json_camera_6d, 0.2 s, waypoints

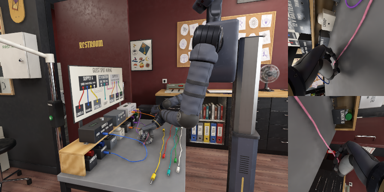R 109 178 1408, 15 56 82, -97 -8 23, 2, tips 17 34 106, 18 57 108, 6 45 62, -10 43 55, -22 42 51. L 0 293 926, -14 88 -45, 98 7 -18, 0, tips 17 -36 106, 20 -58 108, 7 -44 65, -10 -41 58, -21 -39 53. Base. Camera 435, -3 -99 -16
{"right": {"position": [0.109, 0.178, 1.408], "rotation": [-0.189, 0.828, -0.528, -0.971, -0.076, 0.228], "gripper": 0.002, "thumb": [0.017, 0.034, 0.106], "index": [0.018, 0.057, 0.108], "middle": [0.006, 0.045, 0.062], "ring": [-0.010, 0.043, 0.055], "little": [-0.022, 0.042, 0.051]}, "left": {"position": [0.000, 0.293, 0.926], "rotation": [0.124, 0.463, 0.877, 0.982, 0.070, -0.176], "gripper": 0.000, "thumb": [0.017, -0.036, 0.106], "index": [0.020, -0.058, 0.108], "middle": [0.007, -0.044, 0.065], "ring": [-0.010, -0.041, 0.058], "little": [-0.021, -0.039, 0.053]}, "base": [0.000, 0.000, 0.000]}

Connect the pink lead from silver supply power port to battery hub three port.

{"right": {"position": [0.117, 0.176, 1.403], "rotation": [-0.189, 0.825, -0.533, -0.971, -0.075, 0.229], "gripper": 0.000, "thumb": [0.016, 0.038, 0.104], "index": [0.019, 0.052, 0.105], "middle": [0.006, 0.044, 0.064], "ring": [-0.010, 0.043, 0.055], "little": [-0.021, 0.041, 0.052]}, "left": {"position": [0.009, 0.278, 0.924], "rotation": [0.127, 0.466, 0.875, 0.982, 0.067, -0.178], "gripper": 0.001, "thumb": [0.019, -0.049, 0.098], "index": [0.022, -0.044, 0.099], "middle": [0.007, -0.045, 0.063], "ring": [-0.010, -0.040, 0.058], "little": [-0.021, -0.040, 0.052]}, "base": [0.000, 0.000, 0.000]}
